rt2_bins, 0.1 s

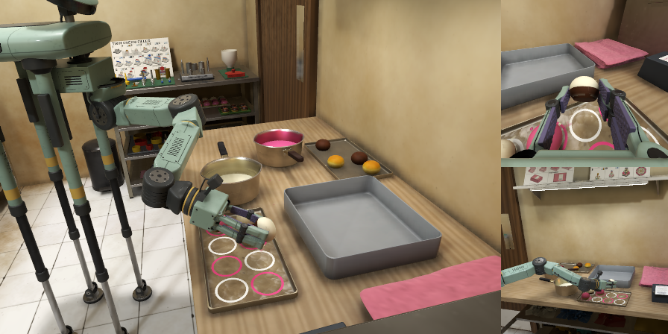R 756 -586 87, 92 -20 -34, -21 -98 0, 47. Base. Camera 779 -1249 556, -5 90 -43, 100 3 -5

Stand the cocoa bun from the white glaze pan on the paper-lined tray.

0 128 128 128 128 128 128 158 128 128 128
